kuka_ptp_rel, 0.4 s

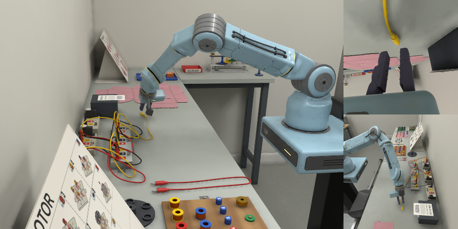R joints -6 65 -46 90 33 22 20, 628 -310 47, 18 -53 -83, 95 31 1, 18. Torso joints 530. Base. Camera 711 1104 511, -14 -93 -33, -99 14 2

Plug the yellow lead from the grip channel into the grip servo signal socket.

PTP_REL {A1 3.31, A2 2.70, A3 2.64, A4 -2.72, A5 1.01, A6 -2.29, A7 -0.67}
